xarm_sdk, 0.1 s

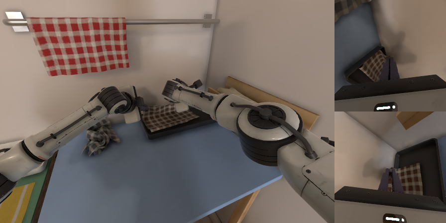R 816 -87 86, 80 -26 -54, -60 -24 -77, 11. L 730 104 92, 81 -18 -56, 59 25 77, 2. Base. Head 0 32. Camera 160 0 427, 85 0 -53, 0 -100 0
right.set_servo_cartesian([816.3, -86.8, 85.9, -125.2, -20.4, -94.5])
right.set_gripper_position(72)
left.set_servo_cartesian([730.5, 104.2, 91.6, 126.1, 17.8, 89.9])
left.set_gripper_position(13)
base.move(0.0, 0.0, 0.0)
head.move(0.0, 32.0)

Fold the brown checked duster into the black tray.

right.set_servo_cartesian([810.4, -90.8, 86.1, -126.2, -21.0, -94.1])
right.set_gripper_position(36)
left.set_servo_cartesian([721.6, 101.2, 89.8, 127.7, 17.8, 90.3])
left.set_gripper_position(0)
head.move(0.0, 32.1)
